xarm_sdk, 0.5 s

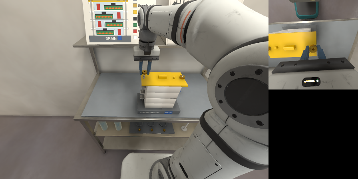R 441 110 291, 0 0 -100, -5 100 0, 27. Base. Head 1 43. Camera 6 152 572, 73 2 -68, 2 -100 0
arm.set_servo_cartesian([441.3, 110.1, 291.2, 180.0, 0.2, -177.1])
arm.set_gripper_position(209)
base.move(0.0, 0.0, 0.0)
head.move(1.4, 43.1)

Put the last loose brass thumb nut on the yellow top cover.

arm.set_servo_cartesian([449.5, 110.4, 274.0, 180.0, -0.2, -177.1])
arm.set_gripper_position(0)
